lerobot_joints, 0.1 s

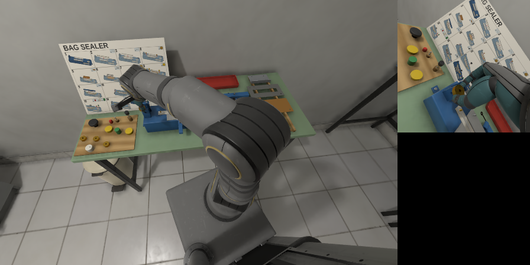R joints 44 -6 66 114 -11 34 26, 460 156 930, 0 0 -100, 100 7 0, 10, tips 13 24 104, 13 55 105, 6 38 53. Torso joints 415. Base. Head -25 57. Camera 2 130 1374, 49 -23 -84, -42 -91 0
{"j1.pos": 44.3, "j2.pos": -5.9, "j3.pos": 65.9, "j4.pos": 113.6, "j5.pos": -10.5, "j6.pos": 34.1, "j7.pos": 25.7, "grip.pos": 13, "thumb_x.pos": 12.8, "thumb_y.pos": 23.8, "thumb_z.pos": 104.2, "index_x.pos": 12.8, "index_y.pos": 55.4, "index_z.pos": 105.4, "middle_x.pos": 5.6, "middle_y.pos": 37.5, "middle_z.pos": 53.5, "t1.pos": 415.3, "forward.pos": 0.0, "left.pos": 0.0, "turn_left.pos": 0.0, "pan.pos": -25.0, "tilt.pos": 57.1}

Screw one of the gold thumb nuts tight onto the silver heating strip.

{"j1.pos": 40.3, "j2.pos": -4.5, "j3.pos": 52.7, "j4.pos": 118.2, "j5.pos": 2.6, "j6.pos": 27.7, "j7.pos": 2.1, "grip.pos": 0, "thumb_x.pos": 13.1, "thumb_y.pos": 33.1, "thumb_z.pos": 101.8, "index_x.pos": 14.0, "index_y.pos": 45.4, "index_z.pos": 102.0, "middle_x.pos": 5.6, "middle_y.pos": 37.5, "middle_z.pos": 53.3, "t1.pos": 415.3, "forward.pos": 0.0, "left.pos": -0.1, "turn_left.pos": 0.0, "pan.pos": -25.0, "tilt.pos": 57.1}
